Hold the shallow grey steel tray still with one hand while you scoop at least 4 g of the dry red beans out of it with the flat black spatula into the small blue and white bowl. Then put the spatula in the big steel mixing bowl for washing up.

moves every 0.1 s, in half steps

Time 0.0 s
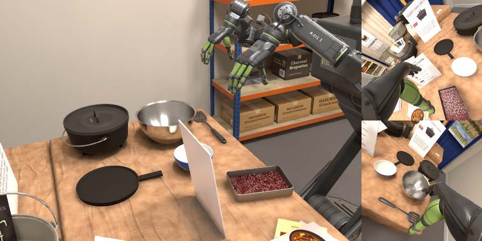C527 R532618627500600501407500464096t515488623i521606624m504606625r487607622l472604602e574612695 L545603513501600500593499537096t515512623i521394624m504394625r487393622l472396602e624590484

R503498499 L503498499
hold
Ri501500500r500489501l500498501
Ri502500500m501500500r500458494l502476507
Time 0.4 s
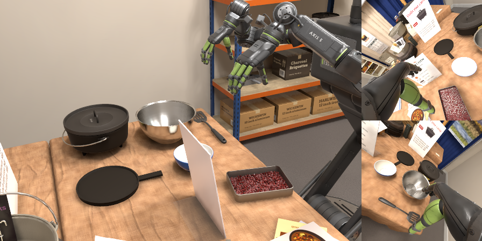C527 R532618626500600501407501464096t515488623i521606624m504606625r487604622l472604603e574612695 L545603513501600500593499537096t515512623i521394624m504394625r487393622l472396602e624590484

Ri502500500m502500500r502437467l506446496
Rm502500500r503450448l507439468
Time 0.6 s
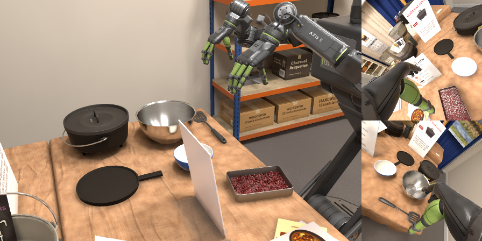C527 R532618626500600501407501464096t515488623i523605624m504606625r487577620l473589608e574612695 L545603513501600500593499537096t515512623i521394624m504394625r487393622l472396602e624590484

Rl505462455
Rl501489465
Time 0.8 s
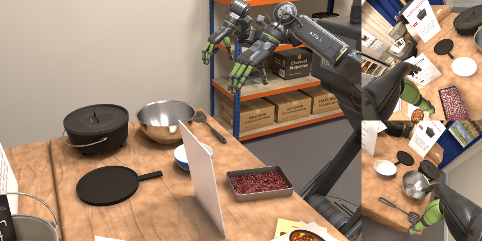C527 R532618626500600501407501464096t515488623i523606624m506606625r490540575l479538577e574612695 L545603513501600500593499537096t515512623i521394624m504394625r487393622l472396602e624590484

Rl500500486
Rt500501500i501499500m500499500r500500495l500501494 Lt500499500i500501500m500501500r500501500l500501500
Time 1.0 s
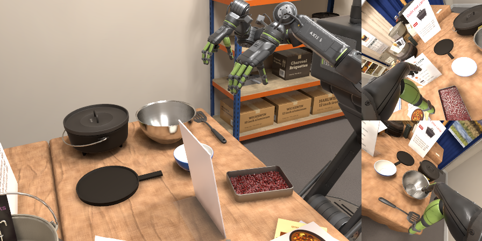C527 R532618626500600501407501464096t515488623i523606624m506606625r490540571l478538563e574612695 L545603513501600500593499537096t515512623i521394624m504394625r487393622l472396602e624590484

R503504499t500512501i500485501m500488500 L504502499500502500500t500489501i500512501m500512500r500512500l500509505
R501518496i500485501 L507508498499506502500t500488501i500514501r500512500l500508504
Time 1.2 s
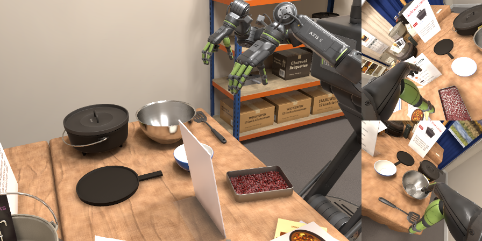C527 R532618626500600501407500464096t515489623i524604625m506605625r490540568l478538561e574612695 L545603513501600500593499537096t515511623i521396625m504395625r487394622l472397603e624590483

R499538491t500514501i500487500m500488500 L510518495499514502500t500486501i500513500m500512500r500512500
R494560486t500512500i500489500m500488500 L511528491499520502500t500487500i500512500m500512500r500512500l501511503
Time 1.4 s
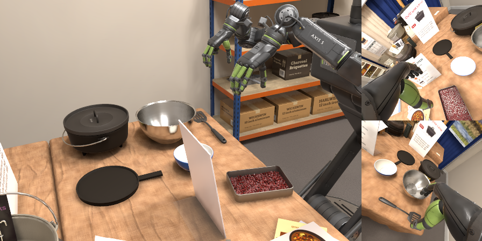C527 R532622626500600501407501464076t515500624i523590625m506594625r490540566l478539560e575614696 L546605512500600500595500532077t515500624i521409625m504406625r487406622l472406607e626592482

R491582481t500513500i500488500m500488500 L514538490499528504500t500488500i500512500m500512500r500512500l500513502
R490598478t500513500i500488500m500488500 L516546488501534504500t500488500i500512500m500512500r500512500l500512501
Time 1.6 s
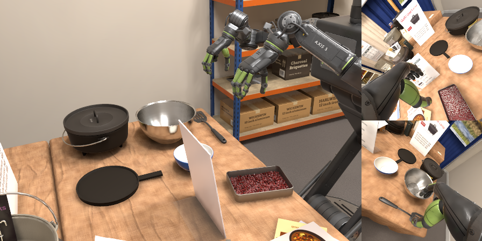C527 R531628624500600501407501464065t515506624i523585625m506588625r490540566l478539560e577617696 L546608512499600500597501526065t515493624i521414625m504412625r488412622l473412609e629596479

R491604476t500510500i500495500m500489500 L518550489501536504500t500496500i500505500m500505500r500505500
R491606476t500503500i500497500m500495500 L519550487501536504500t500497500i500503500m500505500r500505500l500501499
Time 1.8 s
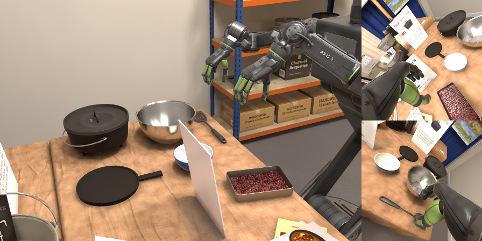C527 R529643621501600501407501463047t515516624i523577625m506579625r490540566l478539560e578622696 L548615510497600500600503509050t515486625i521422625m504420625r488419622l473421610e633600476

R488606477497500501500t500502500m500496500 L519552487500536506500t500497500m500504500r500504500l500501500
R488606477t500502500i500497500l500500499 L518552489501536504500t500501500m500501500
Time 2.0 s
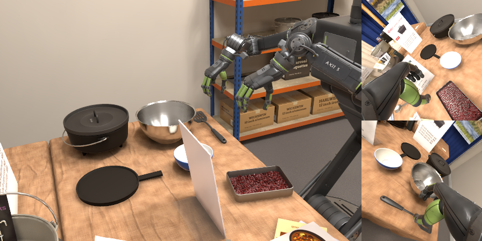C527 R528654619501600500407501463045t515517624i523576625m506577625r490540566l478539560e580626696 L550621509495600501600505495048t515485624i521423625m504422625r488422622l473421609e638605474

R489602480t501511498i500493499m500494498r500500498l501500498 L518550489501538504500t500494499i500505499m500502499
R493596483t500504499i500497499m500497499r500500499l501500500 L516550488501538504500t500499500i500501500m500501500
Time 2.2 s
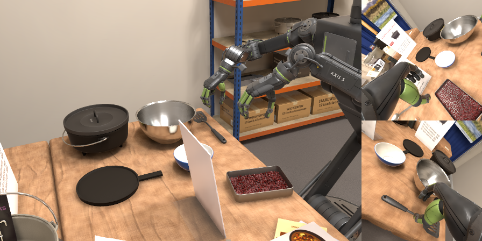C527 R527666616501600500407500463038t515520624i523573625m506574625r490540566l479539559e581631694 L552626508494600502598506481046t515484624i521424625m504422625r488423622l473421610e642608472

R495584488t500498500i500502500m500501500 L516554488501536504500t500491499i500504500m500503500
R498566493r500500501l500500501 L518552489501536504500t500501500i500498500m500500501
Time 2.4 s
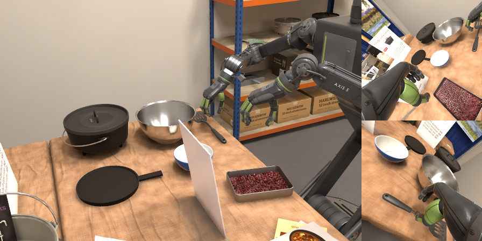C527 R526676615500600500407500463036t515522624i523572625m506573624r490540565l479539559e583635693 L553632507493600503594508468042t515481624i521426625m504424625r488423622l473422610e646612471

R499548497e506514495 L519552487501536504500t500501500i500498500
R501528498 L516550488503536505500m500499500
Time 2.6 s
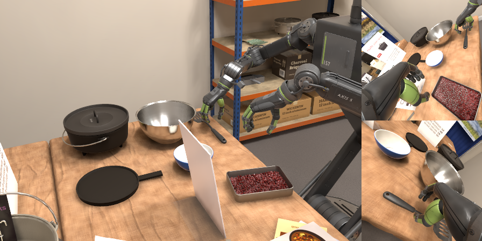C527 R526681615500600500407500463041t515519624i523575625m506575625r490540566l479539560e583637692 L555638505491600504589510455042t515481624i521425625m504424626r488423622l473422610e649615471

R502512501 L516552488503538503500
R502504501 L518552489503538503500e510522503
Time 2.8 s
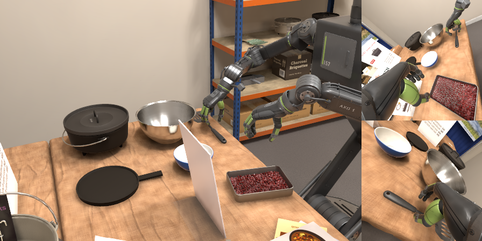C527 R526683614500600500407500463041t515518624i523575625m506575625r490540566l479539560e584637692 L557644504491599507582511443043t515482624i521424625m504424625r488423622l473422610e650618471

L518552489501538503500e505518504
L516552488501536503500
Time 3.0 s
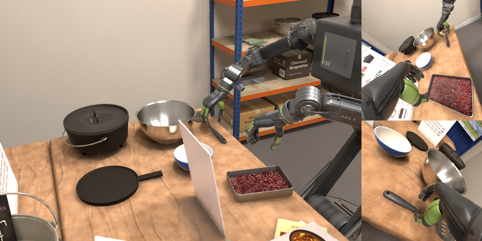C527 R526684615500600500407500463041t515518624i523575625m506575625r490540566l479539560e584637692 L558649503491599509573513433043t515482624i521424625m504423625r488423622l473422610e651619471

L516554490503538503500
L516552490503538503500
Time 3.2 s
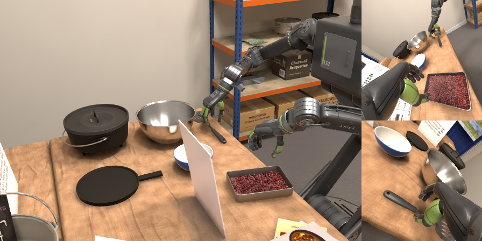C527 R526684615500600500407500463041t515518624i523575625m506575625r490540566l479539560e584637692 L560655502491599512563515423043t515482624i521424625m504423625r488423622l473422610e651622472

L516552488503538503500
L516550488503538503500
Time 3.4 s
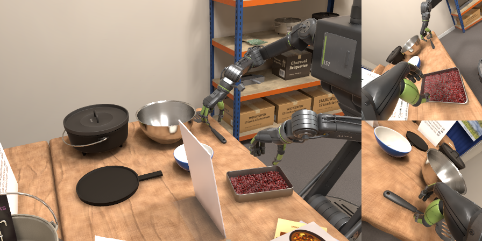C527 R526683615500600500407500463041t515518624i523575625m506575625r490540566l479539560e584637692 L561661501492599514551517415043t515482624i521424625m504423625r488423622l473422610e649625474

L516550488503536503500
L516552490502536501500
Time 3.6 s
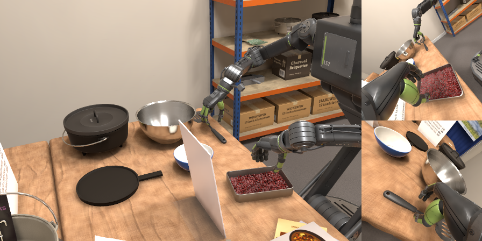C527 R526683615500600500407500463041t515518624i523575625m506575625r490540566l479539560e584637692 L563667499493598517539519410043t515482624i521424625m504423625r488423622l473422610e646627476

L515548492502534501500
L513540493504530501500
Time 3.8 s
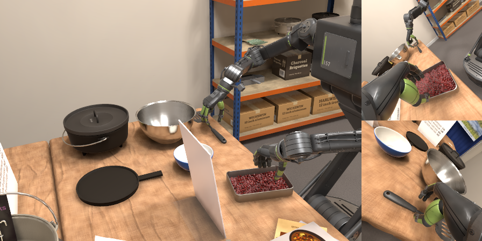C527 R526683615500600500407500463041t515518624i523575625m506575625r490540566l479539560e584637692 L565673498495598519526520406043t515482624i521424625m504423625r488423622l473422610e643629478

L510528495502522501500
L508518496500516500500
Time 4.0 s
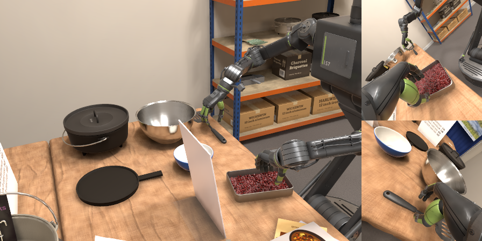C527 R526683615500600500407500463041t515518624i523575625m506575625r490540566l479539560e584637692 L565676498496598521519521404043t515482624i521424625m504423625r488423622l473422610e640629480

L505510497
L503502499500502500500
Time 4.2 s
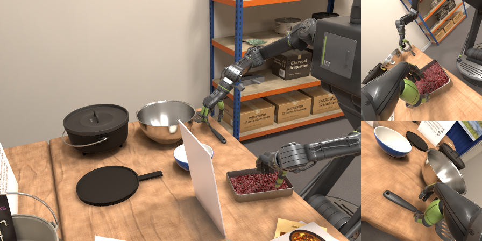C527 R526683615500600500407500463041t515518624i523575625m506575625r490540566l479539560e584637692 L566678497497598521514521403043t515482624i521424625m504423625r488423622l473422610e639629481

hold
hold
